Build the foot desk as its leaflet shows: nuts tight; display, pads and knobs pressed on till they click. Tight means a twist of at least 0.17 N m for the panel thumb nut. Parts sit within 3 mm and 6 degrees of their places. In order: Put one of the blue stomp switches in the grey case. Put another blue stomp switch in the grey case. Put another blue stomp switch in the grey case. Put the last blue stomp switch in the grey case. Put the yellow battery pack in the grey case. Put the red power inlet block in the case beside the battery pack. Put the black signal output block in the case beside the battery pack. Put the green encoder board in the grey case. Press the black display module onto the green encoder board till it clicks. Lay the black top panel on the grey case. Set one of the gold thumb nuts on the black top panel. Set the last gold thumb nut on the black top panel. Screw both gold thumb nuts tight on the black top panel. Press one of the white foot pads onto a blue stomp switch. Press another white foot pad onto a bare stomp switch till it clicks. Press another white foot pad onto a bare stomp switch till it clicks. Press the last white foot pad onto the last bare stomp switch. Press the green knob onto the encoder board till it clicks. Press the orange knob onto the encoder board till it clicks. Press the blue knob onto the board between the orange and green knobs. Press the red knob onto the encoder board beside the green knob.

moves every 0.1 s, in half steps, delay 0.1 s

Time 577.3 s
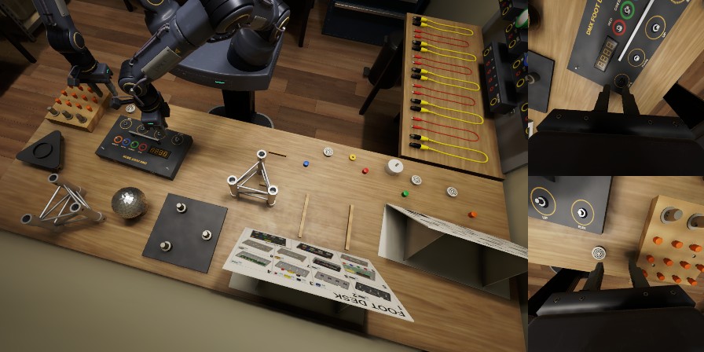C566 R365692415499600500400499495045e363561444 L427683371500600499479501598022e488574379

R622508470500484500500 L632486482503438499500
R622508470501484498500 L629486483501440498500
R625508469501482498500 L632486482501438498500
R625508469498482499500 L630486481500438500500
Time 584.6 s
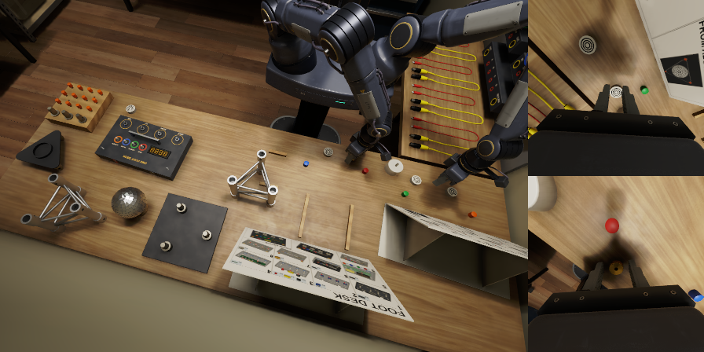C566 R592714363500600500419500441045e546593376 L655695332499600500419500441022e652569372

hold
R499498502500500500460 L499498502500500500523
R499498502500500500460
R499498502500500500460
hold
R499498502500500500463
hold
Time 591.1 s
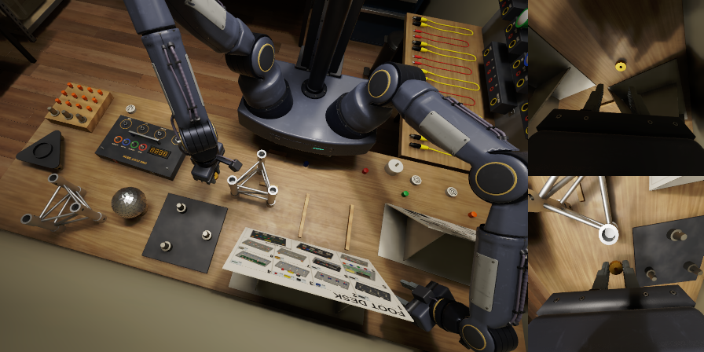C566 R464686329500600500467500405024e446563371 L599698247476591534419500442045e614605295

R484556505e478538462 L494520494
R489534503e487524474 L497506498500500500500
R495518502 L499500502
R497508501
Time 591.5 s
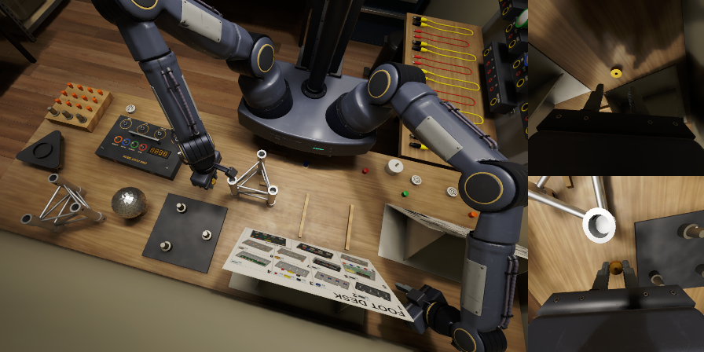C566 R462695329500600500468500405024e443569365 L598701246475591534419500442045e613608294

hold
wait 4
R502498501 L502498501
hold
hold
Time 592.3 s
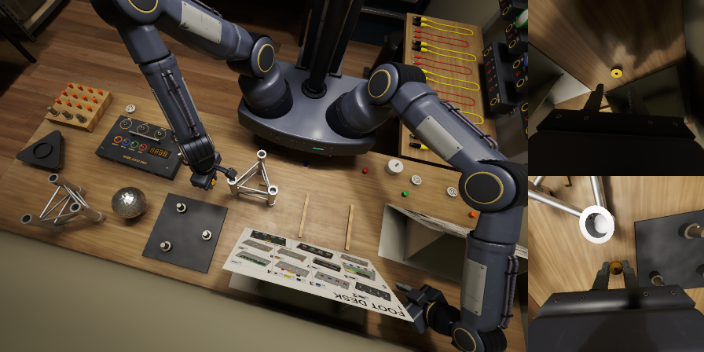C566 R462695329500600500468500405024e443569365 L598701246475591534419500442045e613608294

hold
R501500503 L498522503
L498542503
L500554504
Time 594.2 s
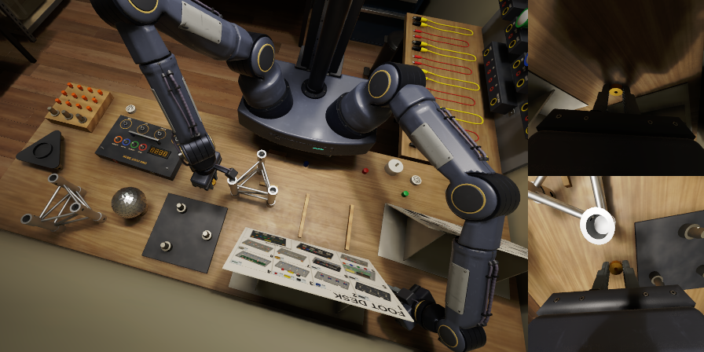C566 R462695329500600500468500405024e443569365 L598713246475591534419500442024e612617292

hold
R489498503 L498486503
R467496506 L498462503
R441496511 L496432503
R423496514 L494406506
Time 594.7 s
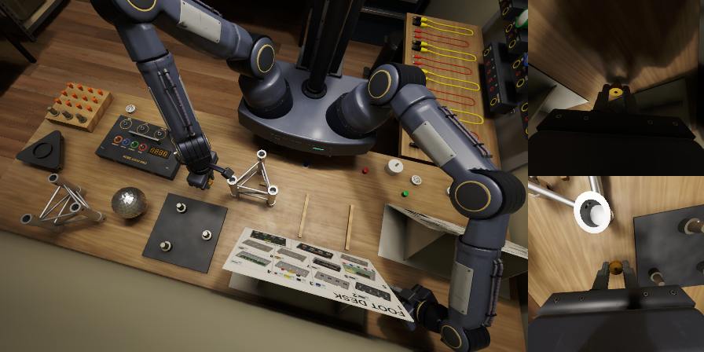C566 R456695330500600500467500405024e441569369 L598706246475591534419500442024e613611293

R424496512 L491390509e508426523
R434496511 L489380508
R454498509 L488378509
R472498505 L488378509
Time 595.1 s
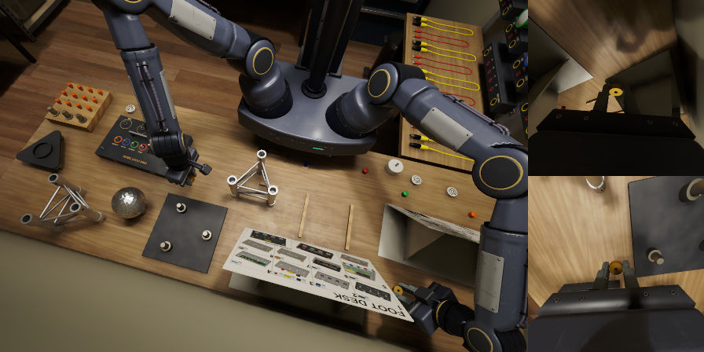C566 R443694332500600500468500405024e437570374 L596686247476591534419500442024e614599297

R487498502 L488378509
R495498502 L488378509502498501500
L474396518
L446424531
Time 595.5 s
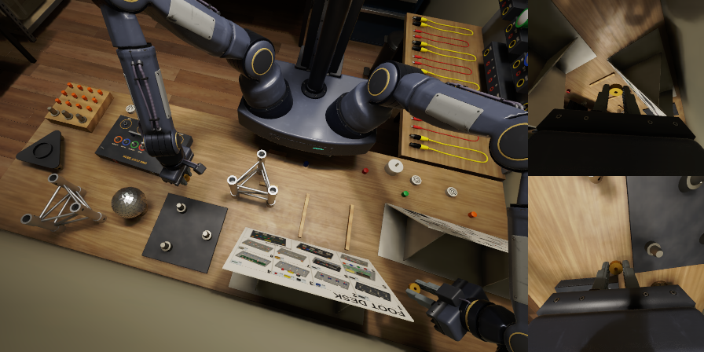C566 R440694332500600500468500405024e436570376 L593661249475591534419500441024e612585303

L420464549500500500500
L404496556500498500500
L400518559
L399526561500498500500
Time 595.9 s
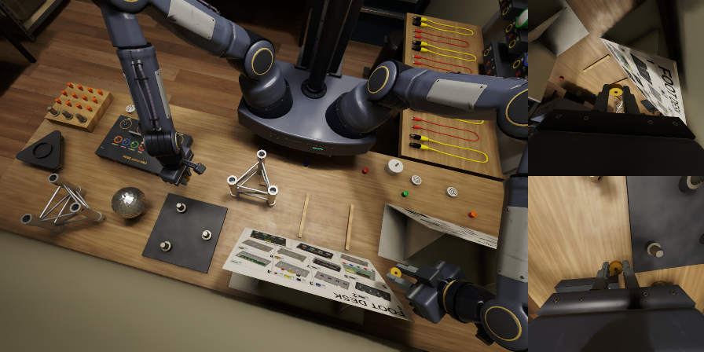C566 R440694332500600500468500405024e436570376 L574656260475591534420500440024e607573310

L398528560499496502500
L400532559
L404534556
L413534552500498500500e472502493
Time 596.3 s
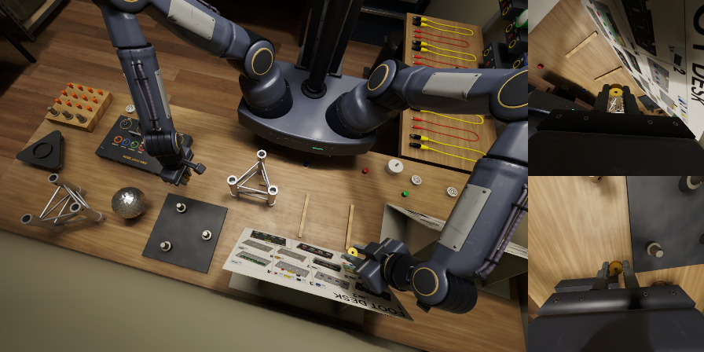C566 R440694332500600500468500405024e436570376 L553663272474591533421500439024e601570312

L427530544
L446524534
L461514524
L477508517
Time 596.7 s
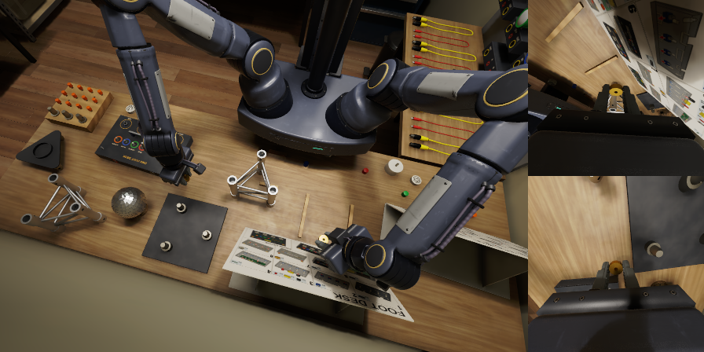C566 R440694332500600500468500405024e436570376 L540668279474591533421500438024e596570311

L488504509500498500500
hold
hold
hold
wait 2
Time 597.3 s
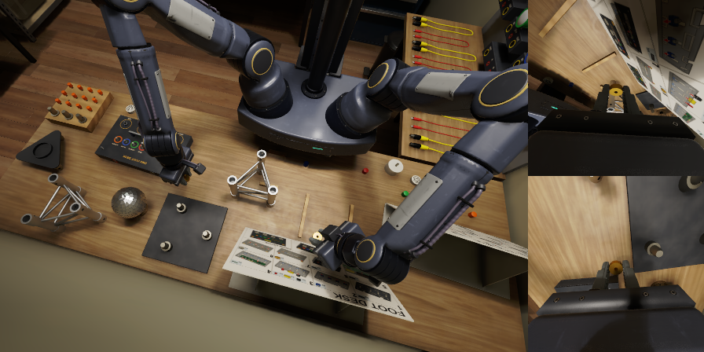C566 R440694332500600500468500405024e436570376 L539669280474591533422500437024e595570310

L504498500
hold
hold
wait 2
B499494500
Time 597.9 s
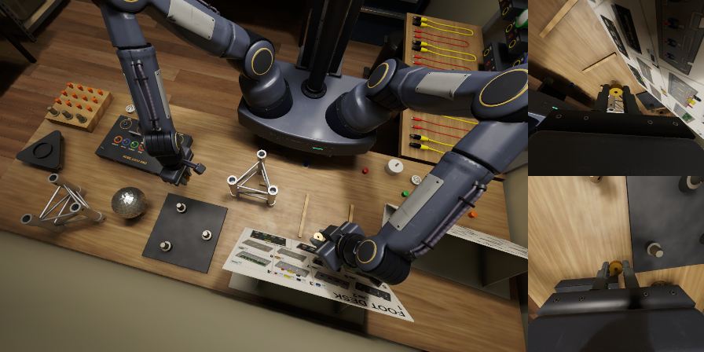C566 R440694332500600500468500405024e436570376 L539669280474591533422500437024e595570310

B496483500
B493469500
B491458500
B489449500
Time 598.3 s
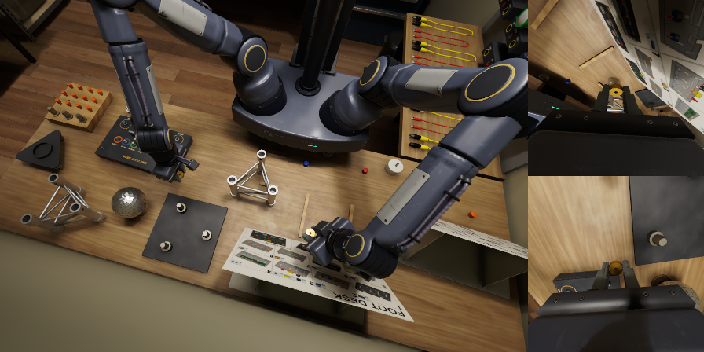C566 R431694337500600500468500405024e426570381 L529669285474591533422500437024e585570316

B487441500
B486437499
B485435499
B485436500
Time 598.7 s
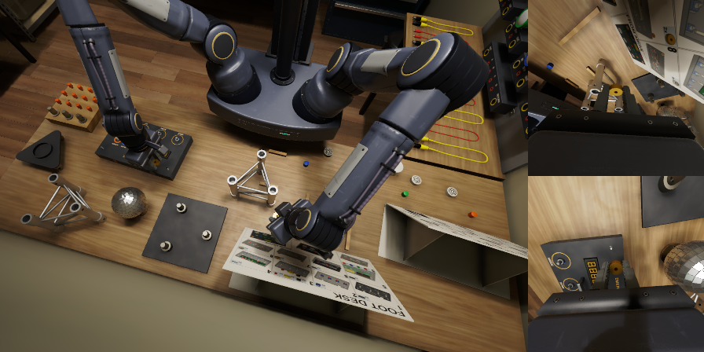C566 R407694350500600500467500405024e403570393 L506669297474591533422500438024e562570328

B486438500
B488444500
B490452499
B492463500
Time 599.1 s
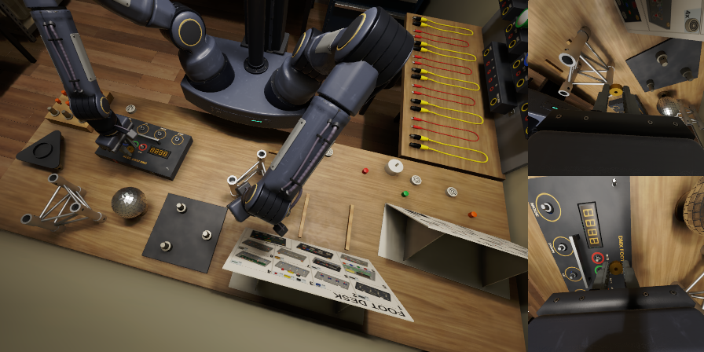C566 R385694361500600500467500405024e381570405 L484669309474591533422500438024e541570339

B494475500
B497487500
hold
hold
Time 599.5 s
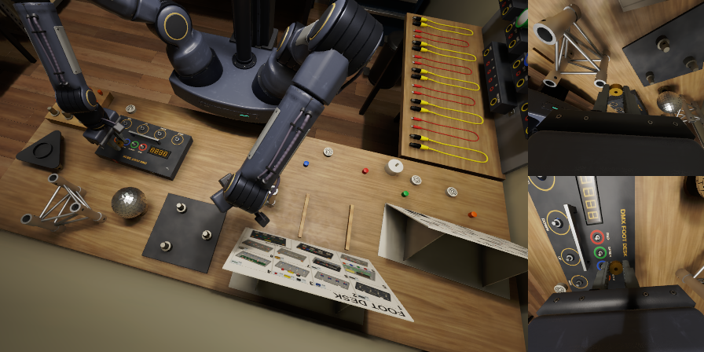C566 R380694364500600500467500405024e375570408 L478669312474591533422500438024e535570342

hold
hold
hold
hold
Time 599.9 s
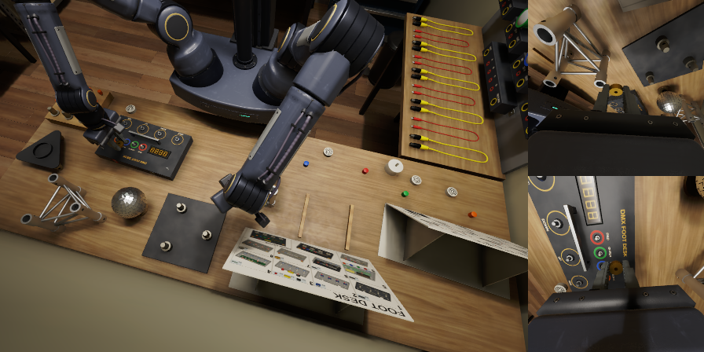C566 R380694364500600500467500406024e375570408 L478669312474591533422500438024e534570342

hold
R477490503 L481504514
R449482508 L457512528
R425476511 L430520543500498500500
R415478512500498500500 L417524550
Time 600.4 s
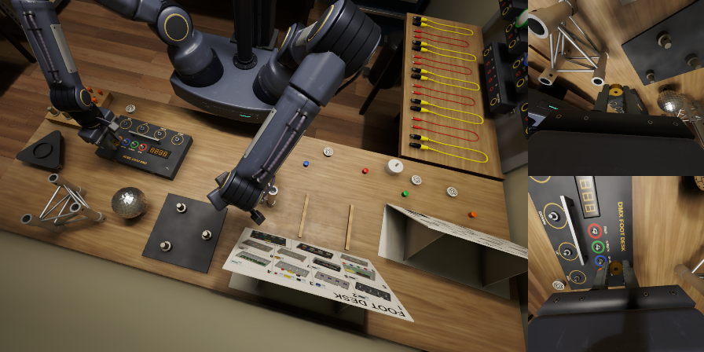C566 R373692365500600500467500405024e374570413 L472671315474591533422501438024e530571342

R423492510 L403528558500498500500
R445508508 L397528561499496502500
R473516503 L399530562
R490514501 L399530562
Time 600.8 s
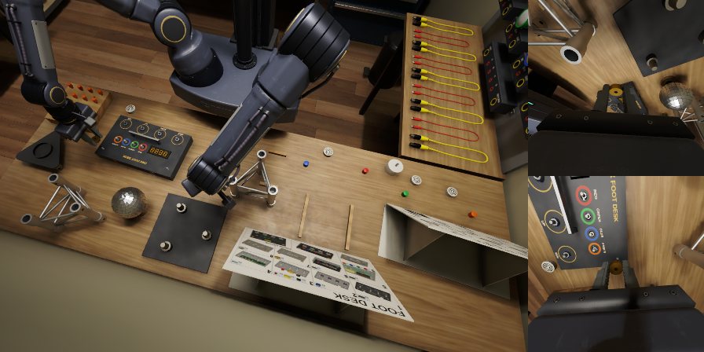C566 R359692367500600500468500405024e370573416 L452677327473591533423500436024e516573341

R499508502 L399530562500498500500
L399528561500496500500
L409528557499496502500
L420528549
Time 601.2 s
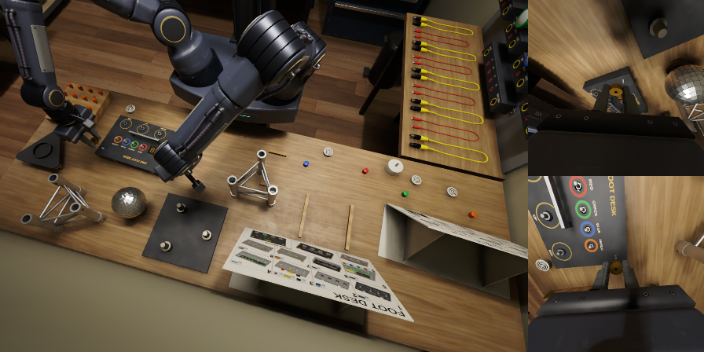C566 R358693367500600500468500405024e370574415 L433683338473591532424501435024e503577343

L441532536499498502500e451532502
L462536522
L485530510
L497518505
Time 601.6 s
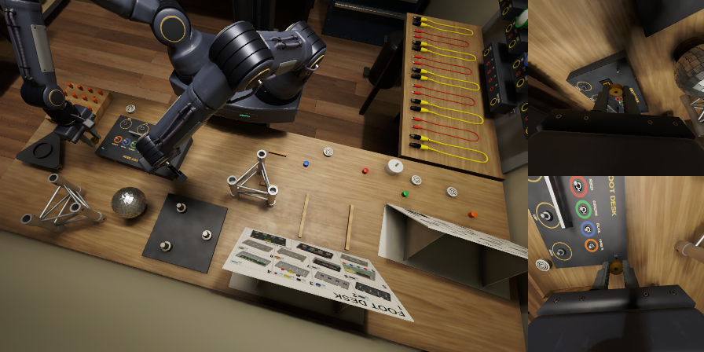C566 R358693367500600500468500405024e370574415 L420690346472591532425500434024e492583344

hold
hold
L502498501
hold
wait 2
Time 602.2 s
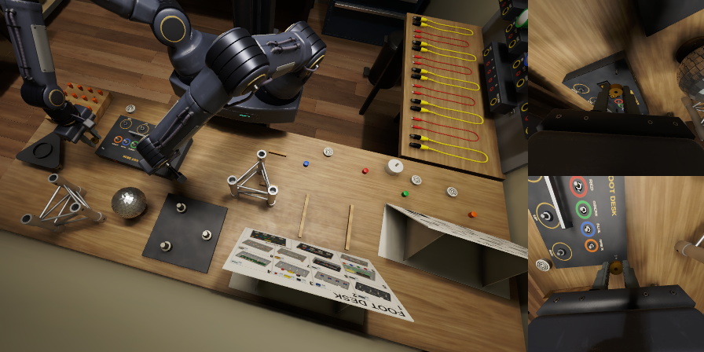C566 R358693367500600500468500405024e370574415 L419692347472591531425500434024e490584344

hold
hold
R503496502
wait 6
R503516499 L503516502
R503532499498498499500 L503532502
R501538498 L503538502
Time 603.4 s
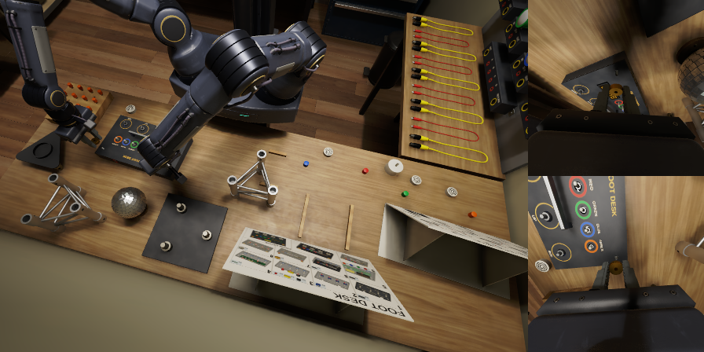C566 R358697367500600500469500405024e369576414 L420696347472591532425500434024e489587343

R502530501 L502530501
R503520502499500502500 L503520502
R503512502 L503514502
R502508501 L502508501
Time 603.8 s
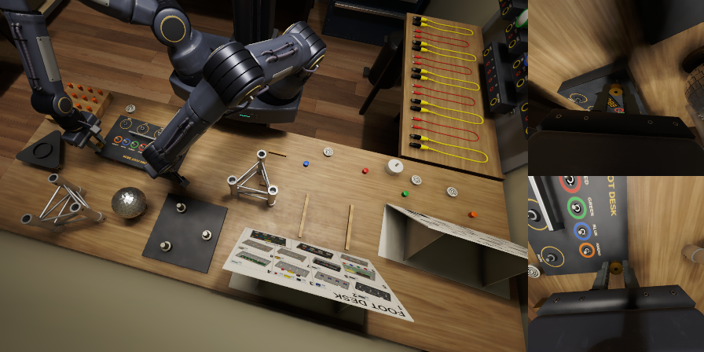C566 R358702367500600499469499405024e367579411 L420701347472591531425500434024e488590342

R502508501 L502510501
R502508501 L502508501
R502506501 L503508502
R502504501
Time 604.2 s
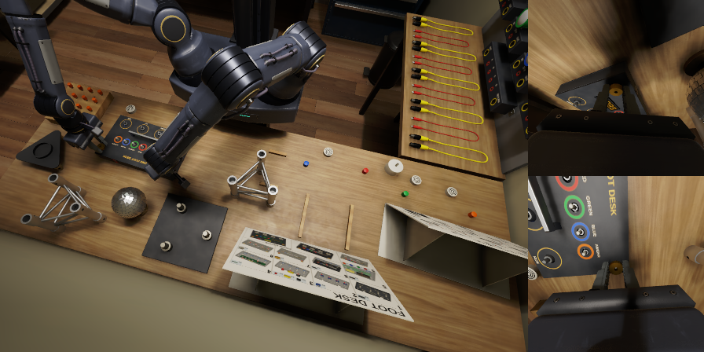C566 R358704367500600499469499405024e366580411 L419703347472591531425500434024e487591341

hold
hold
L503502504500500500510
hold
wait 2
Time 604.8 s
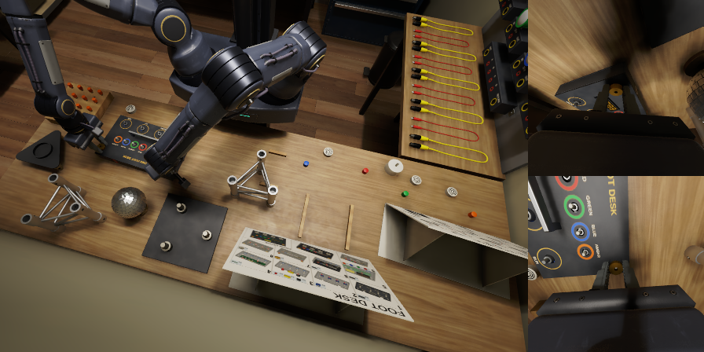C566 R358704367500600499469499405023e366580410 L419703347472591531425500434031e487592341

hold
hold
R502500501500522500500 L502500501491482488500
R502500501500560500500 L503504499476452466500
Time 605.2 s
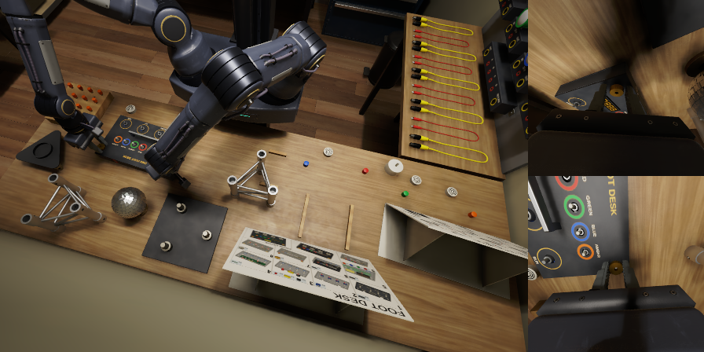C566 R358704367500600500465500406023e366580410 L420704347473592529428501431034e485590343

R502498501500592500500 L502502501466426451500
R502498501500606500500 L501496498470412451500
R502498501500612500500 L504496497482406462500
R502498501500616500500 L504496497491404479500
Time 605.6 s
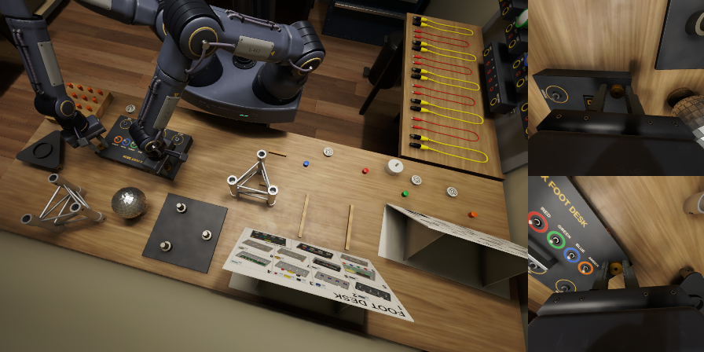C566 R358704366500600499417499444023e369578406 L420704347495600503471502404034e468584367

R502498501500616500500 L503498499497416494500
R502498501500616500500e519494474 L501498503498448499500
R502498501500616500500 L501498503
R502498501500614500500
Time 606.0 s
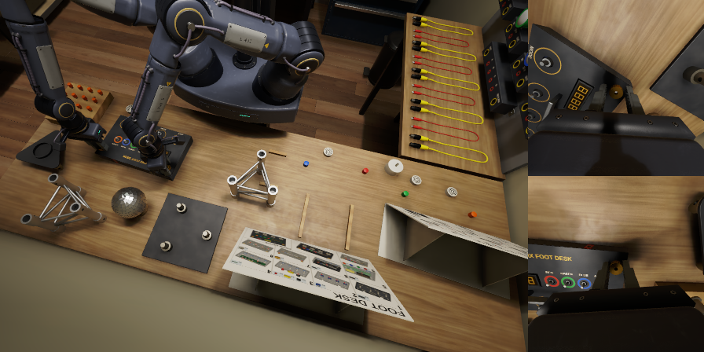C566 R358704366499600500406500533023e375575399 L420704347500600500519500402034e461586379

R502498501500618500500 L502498501
R503498502500616500500
R503498502500616500500
R503498502500616500500
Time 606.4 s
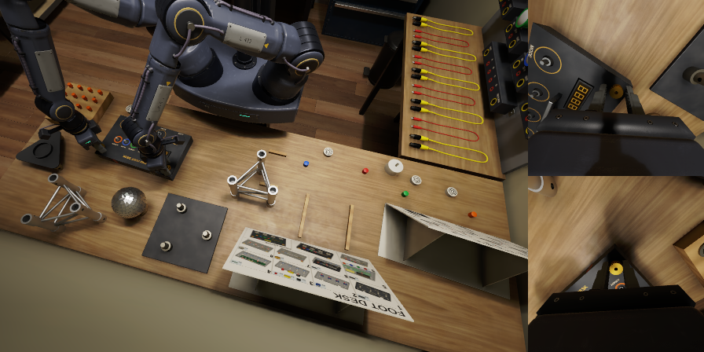C566 R358704367499600500451500587023e379574394 L420704346500600500519500402034e461586379

R503498502500616500500
R503498502500614500500
R503498502500614500500
R503498502500614500500
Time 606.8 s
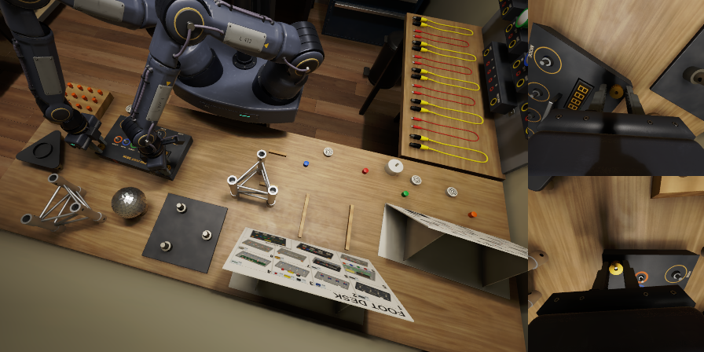C566 R358704367500600500541500591023e386574386 L420704347500600500519500402034e461586379

R502498501500616500500
R503498499500616500500
R503498499500616500500e522508473
R503498499500614500500
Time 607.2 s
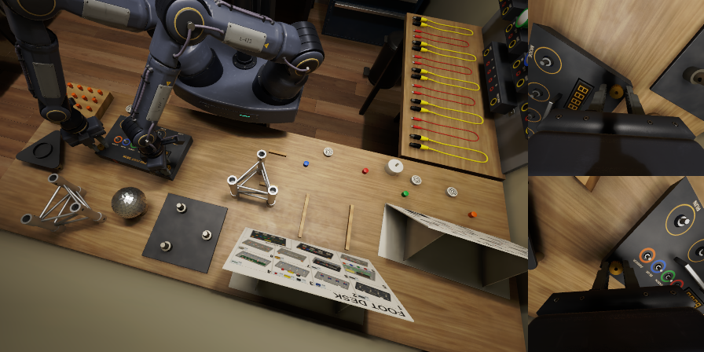C566 R358704367500600501591500540023e390575381 L420704347500600500519500402034e461586379

R503498499500602500500
R503498499500562500500
hold
hold
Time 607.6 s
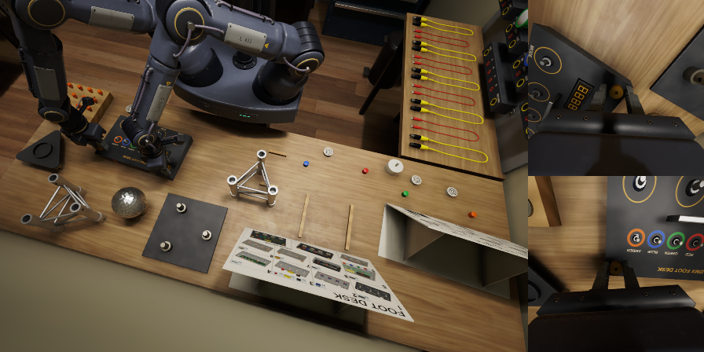C566 R358704367501600500599500483023e394576377 L420704347500600500519500402034e461586379

R502498501499498502510 L502498501500500500466
hold
hold
hold
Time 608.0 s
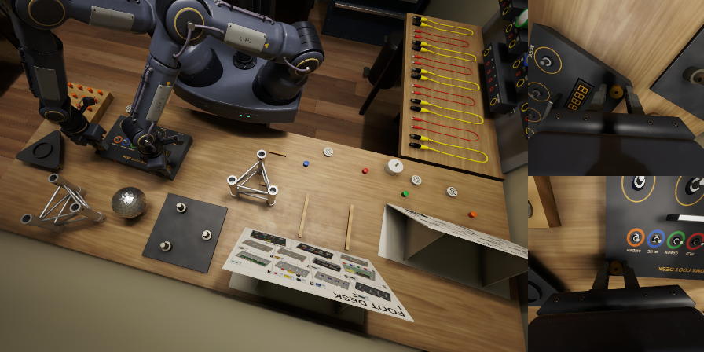C566 R358704367500600500599500483030e394576377 L420704346500600500519500402031e461587379

R502498501
R502498501
hold
R502498501500466500500 L503500502500534500500
R502498501500420500500 L503500502500578500500
